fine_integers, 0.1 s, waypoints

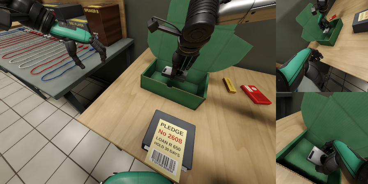R 551 -153 98, -1 1 -100, 88 -48 -2, 52, tips 15 13 124, 21 80 125, 4 81 125, -13 80 122, -27 77 109. L 550 174 140, 6 -7 -100, -37 93 -9, 62, tips 15 -8 125, 21 -85 125, 4 -85 125, -12 -86 121, -27 -88 110. Base. Head 0 30. Camera 236 0 335, 65 0 -76, 0 -100 0
55141,-15311,9785,-26954,-15898,144,5229,1482,1305,12446,2143,8016,12547,433,8050,12514,-1262,8023,12207,-2720,7665,10899,55017,17443,13999,-5799,30391,-1282,6208,1473,-811,12460,2110,-8529,12517,393,-8509,12485,-1244,-8611,12137,-2724,-8787,10951,0,0,0,6,5184

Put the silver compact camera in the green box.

55162,-14853,5328,-27070,-15707,-21,3806,1568,4214,11840,2028,6277,12227,467,7205,12341,-1180,7444,12094,-2724,7649,10899,55043,17432,14115,-5797,30388,-1290,6216,1495,-868,12468,2104,-8481,12517,394,-8491,12482,-1241,-8628,12138,-2712,-8786,10951,6,-15,-1,-50,5118
